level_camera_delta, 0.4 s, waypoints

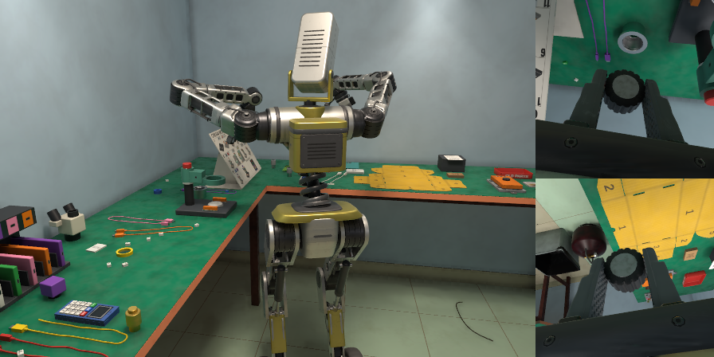R 411 236 1880, 49 87 -11, 21 0 98, 36. L -155 275 1661, -46 87 19, -39 0 -92, 35. Base. Camera 540, 0 26 97, 100 1 0

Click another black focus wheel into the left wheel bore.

R499500500500500500466 L499500500500500500465 B514502628
